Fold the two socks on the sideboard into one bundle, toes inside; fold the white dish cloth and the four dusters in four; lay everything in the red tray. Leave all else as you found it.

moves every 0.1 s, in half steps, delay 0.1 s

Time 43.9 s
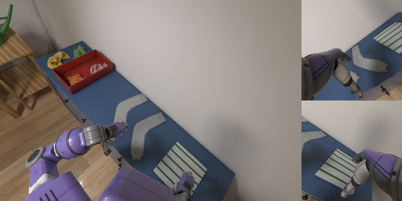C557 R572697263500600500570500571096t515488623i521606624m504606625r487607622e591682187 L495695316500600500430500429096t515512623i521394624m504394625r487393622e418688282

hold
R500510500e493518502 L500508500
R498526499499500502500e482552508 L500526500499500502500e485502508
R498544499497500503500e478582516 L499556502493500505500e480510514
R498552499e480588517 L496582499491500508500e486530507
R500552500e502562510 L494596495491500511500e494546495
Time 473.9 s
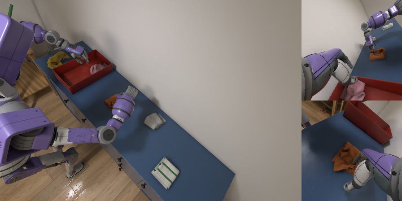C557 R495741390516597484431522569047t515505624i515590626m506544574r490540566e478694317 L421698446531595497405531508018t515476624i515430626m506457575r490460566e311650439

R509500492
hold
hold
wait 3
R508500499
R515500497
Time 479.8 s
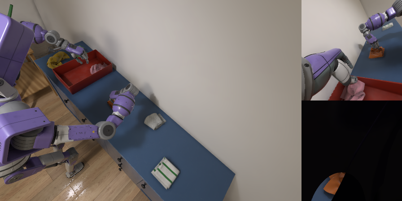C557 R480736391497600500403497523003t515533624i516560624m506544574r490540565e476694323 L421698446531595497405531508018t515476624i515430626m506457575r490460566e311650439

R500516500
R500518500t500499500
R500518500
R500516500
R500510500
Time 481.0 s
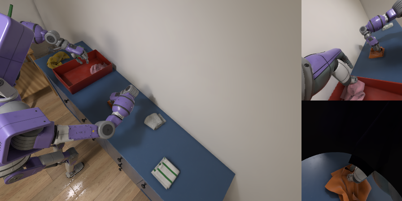C557 R480741391497600500403497522003t515534624i516561625m506544574r490540566e475695324 L421698446531595497405531508018t515476624i515430626m506457575r490460566e311650439

Rt500504500i500496500
Rt500504500i500496500
Rt500504500i500495500
Rt500504500
Rt500504500i501495500
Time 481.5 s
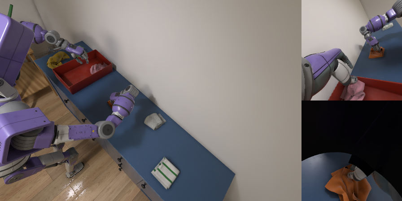C557 R480741391497600500403497522000t515539624i516555626m506544574r490540566e475695324 L421698446531595497405531508018t515476624i515430626m506457575r490460566e311650439

Rt500505500i501495499
Rt500506500i501494499
Rt500507499i501493498
Rt501505498i501494498
Rt501511496i502488496m500500498r500500498
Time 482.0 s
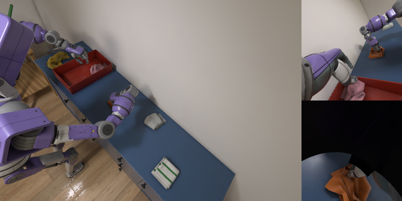C557 R480741391497600500403497522000t515540626i516554626m506544574r490540566e475695324 L421698446531595497405531508018t515476624i515430626m506457575r490460566e311650439

Rt502517494i503483494m500500497r500500497
Rt502518493i503482493m500500497
Rt501518493m500500497r500500497
Rm500500497r500500497
Rm500500497
Rm500500497r500500497
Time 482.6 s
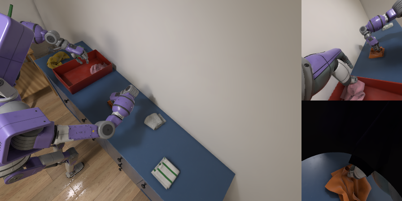C557 R480741391497600500403497522000t515540625i517552626m506544570r490540562e475695324 L421698446531595497405531508018t515476624i515430626m506457575r490460566e311650439

Rm500500497
R501498498500506500500m500500497r500501497
R504496498500518500500m500500497
R506494500502526501500m500500497r500501498
R507494498502530501500m500501498r500501498
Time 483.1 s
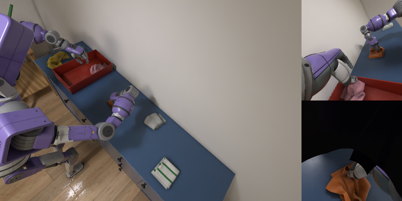C557 R481740391497600500405497531000t515540625i517552626m506544565r490541558e475696322 L421698446531595497405531508018t515476624i515430626m506457575r490460566e311650439

R504494498502530501500
R504494498502530501500m500501499r500501499e506502466
R506494500502530501500
R505496497502528501500r500501500
R505496497502528501500
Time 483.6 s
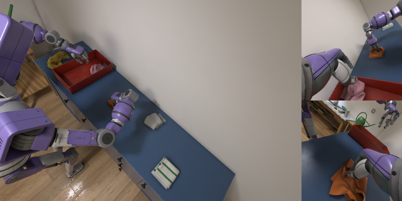C557 R482739390497600502417496556000t515540625i517552626m506545563r490543556e477697313 L421698446531595497405531508018t515476624i515430626m506457575r490460566e311650439

R506494500502530501500
R505494497502530501500
R504496493502530501500
R504498493503532503500
R505500491503532503500
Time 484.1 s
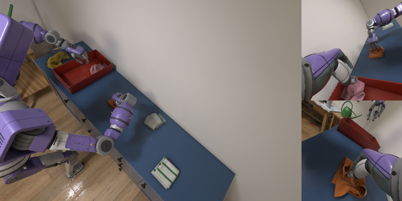C557 R483737389496600505439494579000t514540625i517552626m506545563r490543556e476699302 L421698446531595497405531508018t515476624i515430626m506457575r490460566e311650439

R505500491503532500500
R505500491503532500500
R504498493503532503500
R504498493503532503500
R505500491503532500500
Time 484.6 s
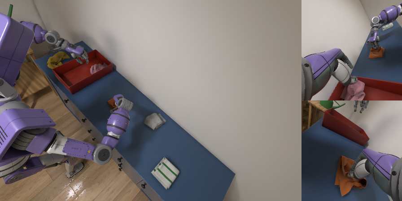C557 R485737387497600508463491592000t514540625i517552626m506545563r490543556e475700294 L421698446531595497405531508018t515476624i515430626m506457575r490460566e311650439

R505500491503532500500
R504500490504532501500
R501502490506532500500
R499504489506534500500
R498504487506536500500
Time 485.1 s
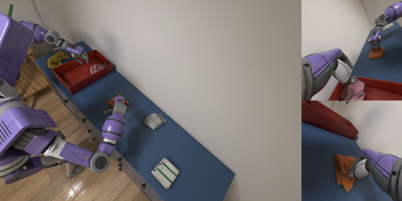C557 R485737385500599513496487599000t513540625i517552626m506545563r490543556e472701283 L421698446531595497405531508018t515476624i515430626m506457575r490460566e311650439

R498504487508534499500
R496504489508534499500e485506471
R498504490507534498500
R498504490507534498500
R496506489507534498500
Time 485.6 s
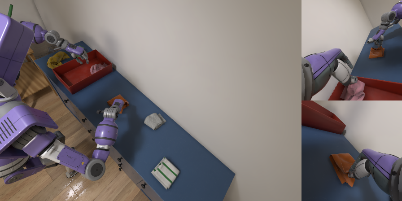C557 R485738382506598518524481595000t513540625i517552626m506545563r490543556e469703277 L421698446531595497405531508018t515476624i515430626m506457575r490460566e311650439

R495508490507532498500
R495510493508530497500
R495510493508530497500
R497506495505524497500
hold
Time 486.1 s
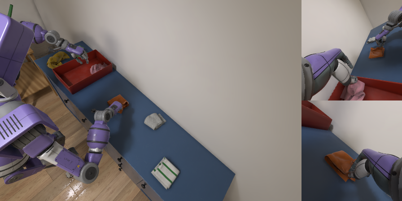C557 R484740380513596523550474583000t513540625i517552626m506545563r490543556e460712274 L421698446531595497405531508018t515476624i515430626m506457575r490460566e311650439

R500502500
hold
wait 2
R501502496501500498500
R501502493503500497500
R501502490
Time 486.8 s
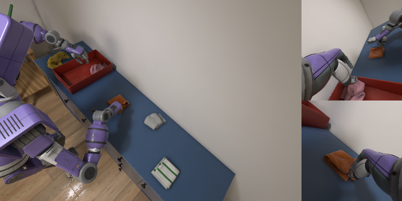C557 R485741379515596523552472581000t513540625i517552626m506545563r490543556e458713273 L421698446531595497405531508018t515476624i515430626m506457575r490460566e311650439

R501502490503500500500
R502502491504500498500
R501502493
R501502496
hold
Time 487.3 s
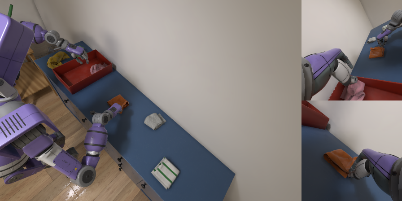C557 R485741377517595526551469580000t513540625i517552626m506545563r490543556e457713271 L421698446531595497405531508018t515476624i515430626m506457575r490460566e311650439

hold
hold
R501498498499500502500t504515495i502487495m500500501
R501496498496500502500t503503498i500498499m500499505r500498504
R501496498495498503500t502490499i498515501m500498510r500497507
R498496499495498503500t502485499i498519500m500500508r500499506
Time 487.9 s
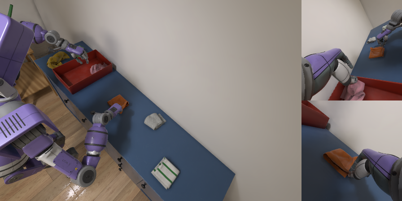C557 R485741377516596524551471581000t513539625i516553626m506544566r490542558e458712271 L421698446531595497405531508018t515476624i515430626m506457575r490460566e311650439

R500496497495498503500t502485500i498518500m500500503r500499506
Rt501492500i500507499m500500502
R500496500497498503500i500500499m500500502r500499503
R500496500495498503500
R501496498495498503500i500499500m500500502
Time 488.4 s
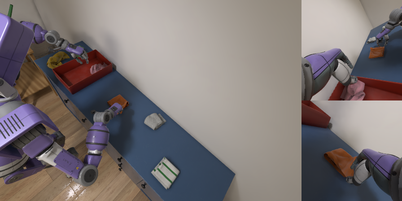C557 R485740376513597520550476583016t515525624i515569625m506544573r490540566e460710272 L421698446531595497405531508018t515476624i515430626m506457575r490460566e311650439

R501496498495498503500
hold
hold
hold
R501494496500496500500
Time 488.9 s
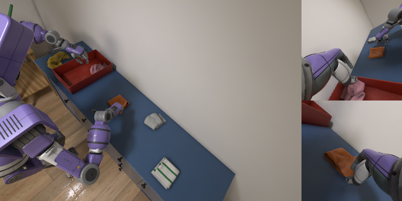C557 R485739376511598517550480584016t515525624i515569625m506544574r490540566e462709273 L421698446531595497405531508018t515476624i515430626m506457575r490460566e311650439

R502488489499492502500
R502486486497490503500
R503486487496490502500
R503484487497492500500
R505484485499490502500
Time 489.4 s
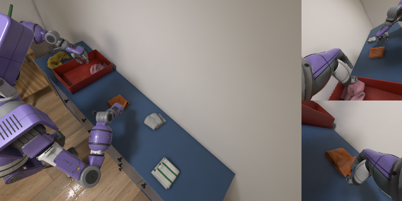C557 R486735372509598516543482588016t515525624i515569625m506544574r490540566e465703269 L421698446531595497405531508018t515476624i515430626m506457575r490460566e311650439

R512476489499482502500
R521464491499474502500
R522458493499472502500
R522458493500472500500
R522456493500472500500
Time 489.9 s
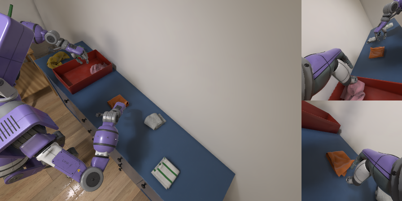C557 R489727370505599516525483595016t515525624i515569625m506544574r490540566e470693266 L421698446531595497405531508018t515476624i515430626m506457575r490460566e311650439

R522456493502472501500
R522458493502472501500
R521462494500474500500
R513474498500482500500
hold
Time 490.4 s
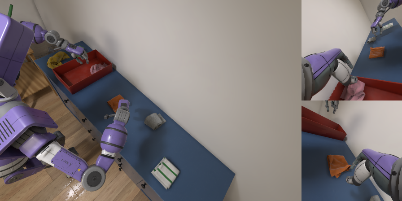C557 R495716368500598517500483598016t515525624i515569625m506544574r490540566e475685267 L421698446531595497405531508018t515476624i515430626m506457575r490460566e311650439

hold
hold
Lt500501500i500499500
Lt500508502i501490502m500499510
Lt500521502i501478501m498486534
Lt500528500i505471499m498463547
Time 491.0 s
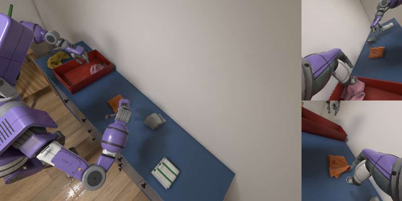C557 R495716368500598517499483598016t515525624i515569625m506544574r490540566e475686267 L421698446531595497405531508025t515480625i516424627m506457581r490460566e311650439

Lt500528497i506475496m500445537
Li507485497m502453517
Lm502471503
Lm501488500
hold
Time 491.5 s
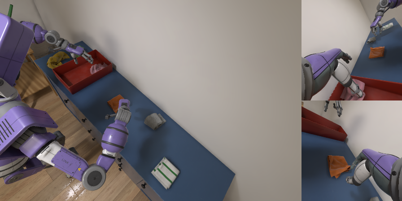C557 R495716368500598517499483598016t515525624i515569625m506544574r490540566e475686267 L421698446531595497405531508096t515512623i524394624m506396626r490460566e311650439

hold
R510498498499500504500 L522506487500492503500t500490501i500506501m500506499
R518496494498498509500 L544512477499484507500t500485501i500511501m500511499
R522496493498498509500 L553512472499480507500t500485501i500512501m500512500
R522496493498498509500 L552512471499480507500t500488500i500512500m500513500
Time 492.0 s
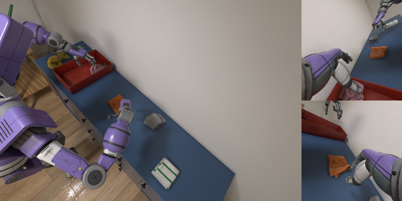C557 R497715368496599516499484599016t515525624i515569625m506544574r490540566e475686269 L427700443528596499404528500083t515500624i524403625m506403625r490460566e316647441

R521496494498500509500 L550512469499480507500t500487500i500512500m500513500
R521496494498500509500 L550512472499478507500t500486500i500511500m500512500e566488507
R521496494498498509500 L553512472500478506500t500489500i500512500m500512500
R521494494499498510500 L553512472500478506500t500497500i500510500m500505500
R521494494498498509500 L550512472499480507500t500498500i500505500m500505500
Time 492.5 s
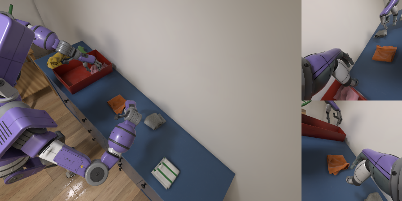C557 R503714366488598514499485599016t515525624i515569625m506544574r490540566e477687272 L441704435521598503404521482046t515482624i524421626m506422625r490460566e334642443

R521496494498500509500 L550514472499480507500t501500500i500501500m500501500
R518498497499500507500 L548516473499482504500t501492499i500503499m500504499r500500499
R516502500499500507500 L546522474499484504500t500501500i500501500m500500501r500501500e570502489
R514502502498498506500 L544522474499486504500t500494499i500505500m500504500r500500499e569502488
R514502502498500506500 L544522474499486504500t499502500i500500501m500501500r500500501
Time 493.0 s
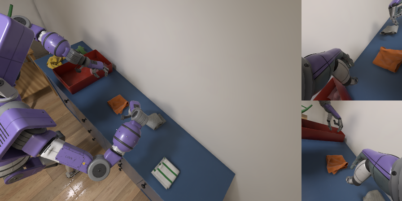C557 R508713365480597513500487599016t515525624i515569625m506544574r490540566e478688277 L454708428514599505407515465040t515480624i524426625m506425625r490460566e354643442

R513502501498500506500 L544524474496486505500m500501500
R513502501498500506500 L545522476496486505500i500498500
R514502502498498506500 L546524474499486504500
R514502502498498506500 L545522476499486504500
R514502502498500506500 L544522474499486504500e562512469
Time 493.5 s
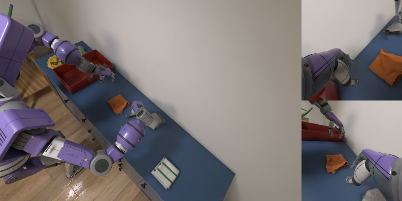C557 R511714365474596510499489599016t515525624i515569625m506544574r490540566e480688283 L467716420509600504413509452040t515480624i524426626m506426625r490460566e374648435

R513502503498500506500 L544522474499486504500e563510464
R514502502498500506500 L545522476499486504500e558514463
R513500501499500507500 L545522476497484503500e554518462
R513500501499500507500 L545522476497486503500
R513502501498498506500 L544522474497486503500
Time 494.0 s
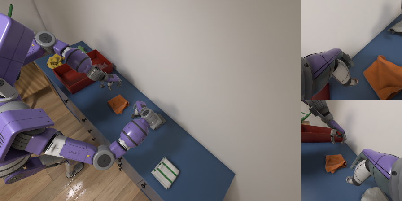C557 R514714366468594509500490600016t515525624i515569625m506544574r490540566e481688288 L478721414504600503420505441040t515480624i524426626m506426625r490460566e387651427

L534522479497490503500
R502500501 L526520483499492502500
L523520486500494500500
L522520484499494502500e520536477
L522520487499494502500e516542479
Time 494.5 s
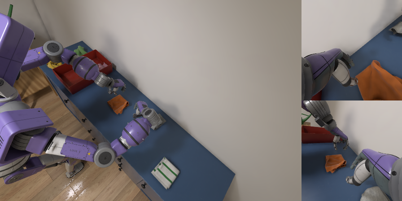C557 R516715366466594508499491600016t515525624i515569625m506544574r490540566e482687291 L487727408501600501425501434040t515480624i524426626m506426625r490460566e398660417

L522520487499494502500e515542476
L523520486e519540472
L520518486500496500500e516536472
L511510491500496500500e510522482
L503504497
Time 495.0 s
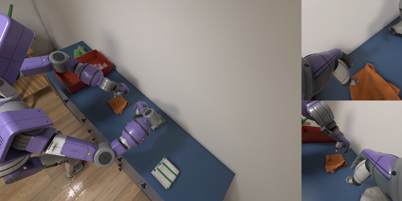C557 R516714366466594508499491600016t515525624i515569625m506544574r490540566e482687291 L492732405500600500428500431040t515480624i524426626m506426625r490460566e402668411

hold
hold
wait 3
L502498501
hold
L501500498
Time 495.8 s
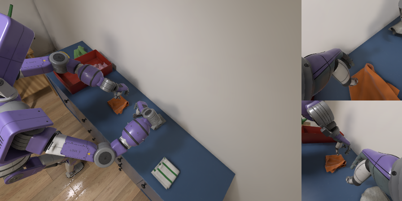C557 R516715366466594508499491600016t515525624i515569625m506544574r490540566e482687291 L492732405500600500428500430040t515480624i524426626m506426625r490460566e403669410

hold
L500502500
L500510500
L500520500499500502500e500520494
L500524500e501526493
